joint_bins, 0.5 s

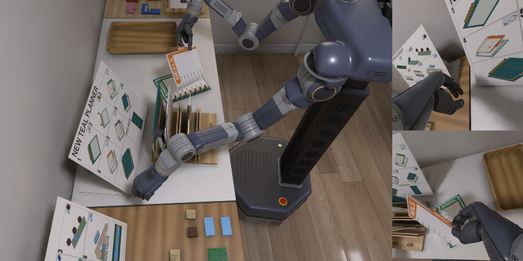R joints 21 39 -11 84 41 -110 36, 510 -171 181, -35 68 -64, 82 -10 -57, 0, tips 16 40 124, 24 54 125, 7 53 124, -10 42 56, -22 42 51. L joints 9 35 29 76 -16 -67 -2, 567 468 96, 5 3 -100, -80 -60 -6, 8, tips 15 -36 125, 23 -58 126, 6 -58 125, -10 -40 66, -22 -39 59. Torso joints 582. Base. Camera 393 879 1075, 3 -57 -82, -99 -11 4

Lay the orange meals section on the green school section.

124 159 127 46 113 126 148 0 128 128 128 128 128 128 128 128 128 128 128 128 128 128 128 128 128 128 128 128 128 128 21 128 128 128 128 128 128 128 128 128 128 128 128 128 128 128 128 128 128 128
